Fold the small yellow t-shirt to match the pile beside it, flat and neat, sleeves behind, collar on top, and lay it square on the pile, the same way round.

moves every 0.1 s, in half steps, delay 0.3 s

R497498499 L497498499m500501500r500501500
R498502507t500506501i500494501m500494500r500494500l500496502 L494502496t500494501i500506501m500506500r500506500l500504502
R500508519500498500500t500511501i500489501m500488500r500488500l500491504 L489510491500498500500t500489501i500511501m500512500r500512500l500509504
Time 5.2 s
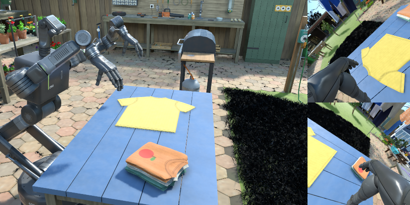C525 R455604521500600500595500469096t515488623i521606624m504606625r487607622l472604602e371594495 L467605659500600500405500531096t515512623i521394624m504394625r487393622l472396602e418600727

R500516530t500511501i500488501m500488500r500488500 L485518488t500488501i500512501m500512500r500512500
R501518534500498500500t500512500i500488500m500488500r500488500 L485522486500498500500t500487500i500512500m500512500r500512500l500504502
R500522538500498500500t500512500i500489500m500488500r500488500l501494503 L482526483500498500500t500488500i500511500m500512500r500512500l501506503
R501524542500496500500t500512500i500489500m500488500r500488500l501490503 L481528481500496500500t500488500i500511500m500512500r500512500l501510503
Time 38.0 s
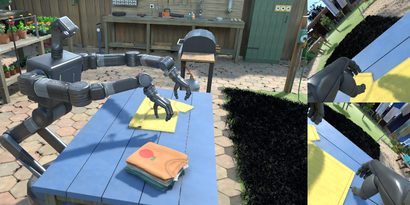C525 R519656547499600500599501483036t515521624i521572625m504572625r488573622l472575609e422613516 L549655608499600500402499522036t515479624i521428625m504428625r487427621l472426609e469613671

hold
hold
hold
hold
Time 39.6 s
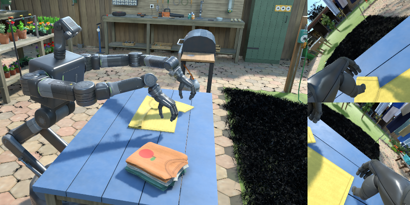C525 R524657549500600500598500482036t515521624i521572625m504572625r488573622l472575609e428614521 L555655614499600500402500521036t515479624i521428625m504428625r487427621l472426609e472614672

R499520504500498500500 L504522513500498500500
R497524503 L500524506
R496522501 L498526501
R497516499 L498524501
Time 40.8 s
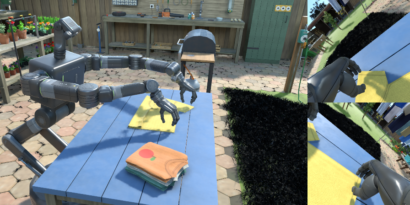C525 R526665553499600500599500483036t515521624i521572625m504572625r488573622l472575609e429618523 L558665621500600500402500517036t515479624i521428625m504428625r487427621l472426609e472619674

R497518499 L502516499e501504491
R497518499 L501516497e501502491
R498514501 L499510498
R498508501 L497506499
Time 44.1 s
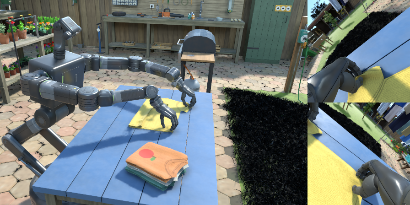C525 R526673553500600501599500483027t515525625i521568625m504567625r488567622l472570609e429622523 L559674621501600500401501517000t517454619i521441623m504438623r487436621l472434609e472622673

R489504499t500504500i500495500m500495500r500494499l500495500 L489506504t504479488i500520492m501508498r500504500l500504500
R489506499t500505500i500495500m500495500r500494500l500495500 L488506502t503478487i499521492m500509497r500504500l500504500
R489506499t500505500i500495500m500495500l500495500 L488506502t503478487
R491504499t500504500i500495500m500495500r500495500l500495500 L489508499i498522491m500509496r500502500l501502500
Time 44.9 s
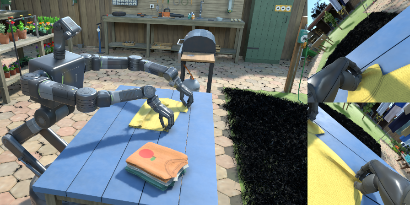C525 R523673554501600500599499483003t515537624i521556626m504554625r488552622l472557609e428622520 L556673621501600500401501516000t518450619i524440625m504444623r487445621l472443609e471622677

Ri500496499m500498499l500496500 L496506499t502476486
Rt502518493i499488496m501495497 Lt502476485i493522490m501507497l500501500
Rt504534483i497480491m501490494 Lr500501500l500502500
Rt506545472i496473486m501486492 Lt502476485i495524490m501507497
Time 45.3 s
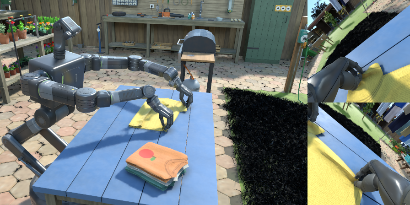C525 R522673554501600500599499483000t515539626i521553626m504551626r488548622l472551609e428622519 L556673621501600499401501516000t519449618i527442625m504447623r487447621l473445609e471622677

Li500526489r500501500
R497506499t506543474
Lt504476484m501508496r500501500l500501500
Lt504475484i500527488r500501500
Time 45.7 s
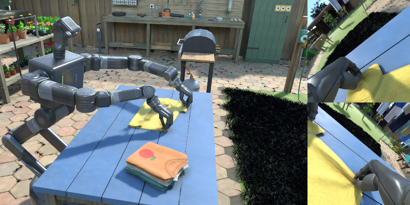C525 R522673554501600501599499483000t516541625i523552626m504550626r488547622l472549609e427622519 L555673621501600499401501517000t516448619i519440626m504448623r487448621l472447609e471622677

L497506503
R497502499498502501500 L497500503
R497498499 L496490501503502501500
R497492497501502502500 L494478500
R497486497501502502500 L492466501
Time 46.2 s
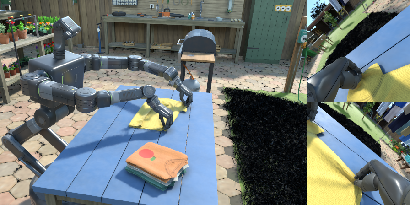C525 R522673554501600500599499483000t516541625i522552626m505550626r488547622l472549609e428622519 L555673621500600500401500517000t517447619i521440626m503448623r487449621l472448609e471622677

R497482497500504500500 L488460502500504500500
R496482499500504500500 L485458501
R493482498500504500500 L484464501500504500500
R493484498500504500500 L482470502501504502500
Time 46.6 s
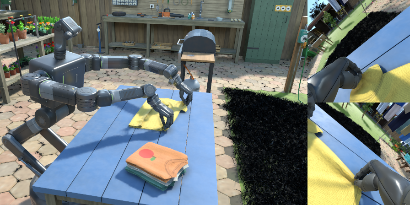C525 R522672553500600500598500482000t516541625i522552626m505550626r488547622l472549609e428621520 L555669621500600500402500518000t517447619i521440626m503448623r487449621l472448609e471621678

R493486498500504500500 L482474504
R494490500 L484480501500502500500
R496494499500502500500 L488488502
hold
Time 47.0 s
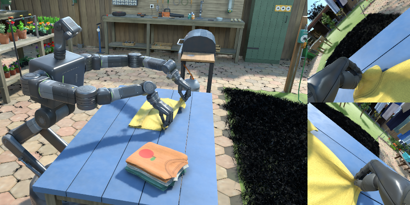C525 R522668553500600500598500478000t516541625i522552626m505550626r488547622l472549609e428619519 L551662622499600501402499521000t517447619i521440626m503448623r487449621l472448609e470617682

R497498499 L497498499
hold
hold
hold
hold
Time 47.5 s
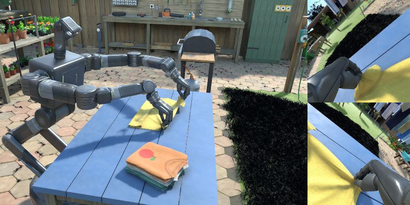C525 R521668553499600500597500477000t516541625i522552626m505550626r488547622l472549609e428618519 L550660622499600501402499521000t517447619i521440626m503448623r487449621l472448609e469617683

R496496499 L491490499
R494494500 L485482501
R492492501 L480476503499502498500
R490492501 L477476501
R490492501 L473478503e494486515
R490492501499498498500 L468480505
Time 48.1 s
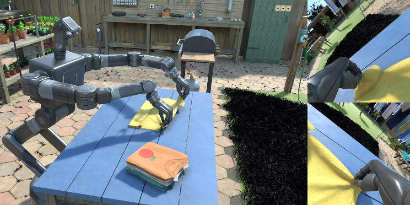C525 R521667553499600500597500477000t516541625i522552626m505550626r488547622l472549609e428618519 L549659622499600501402499522000t517447619i521440626m503448623r487449621l472448609e469617684

R487492500 L462482507
R485494501 L458484508
R485494501 L455488509
R486496503 L453492510
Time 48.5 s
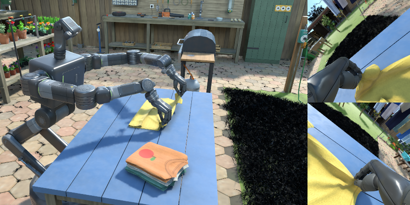C525 R520666554500600500598500478000t516541625i522552626m505550626r488547622l472549609e427617518 L544655623500600500403500522000t517447619i521440626m503448623r487449621l472448609e467614688

R484498503 L453498510
R484500501 L453506510
R485502501 L455512509
R486502503 L459512510
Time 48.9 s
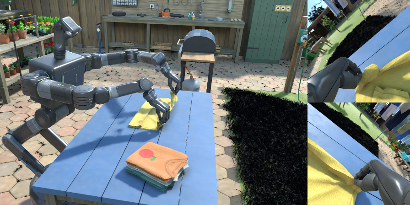C525 R517665554500600499598500478000t516541625i522552626m505550626r488547622l472549609e426617515 L535653625501600500403500522000t517447619i521440626m503448624r487449621l472448609e464614694

R488502502 L463514508
R487502500 L466516505
R489504499 L472518505
R492504501 L476520504
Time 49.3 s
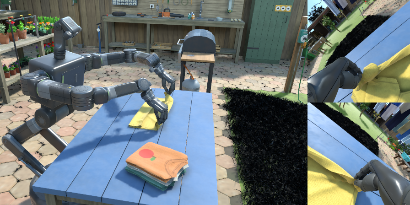C525 R514666555500600500598500478000t516541625i522552626m505550626r488547622l472549609e425617514 L526655627500600500403500522000t517447619i521440626m503448624r487449621l472448609e460615700

R494504500 L480518503
R493502498 L484516501
R493500498 L490508501e496496506
R496500499
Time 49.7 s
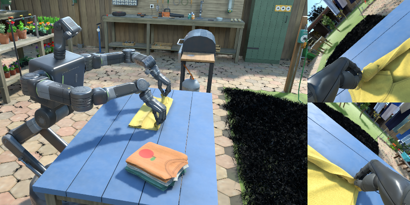C525 R513667555500600500598500478000t516541625i522552626m505550626r488547622l472549609e424617512 L520659629500600500402500522000t517447619i521440626m503448624r487449621l472448609e458617704

hold
hold
hold
hold
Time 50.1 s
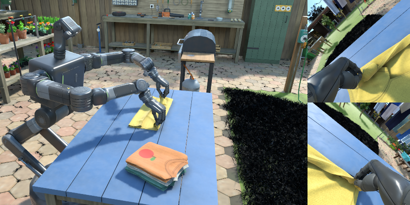C525 R512667555500600500598500478000t516541625i522552626m505550626r488547622l472549609e424618512 L518662629500600500403500522000t517447619i521440626m503448624r487449621l472448609e457617705

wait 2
R496498499501500502500 L494500500501500502500
R496498499501500504500 L492504501501500504500
R496500499502500506500 L490510501500500506500
R496502499502502506500 L489514499500500506500
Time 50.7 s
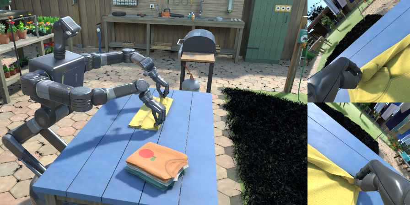C525 R512668555500600500598500478000t516541625i522552626m505550626r488547622l472549609e424618512 L518662629500600500403500522000t517447619i521440626m503448623r487449621l472448609e457617705

R496502499503502508500 L491516499503500508500
R496500499503500508500 L491514499503500508500
R496500499502500506500 L494512500
R496500499501500504500 L496510499501500504500
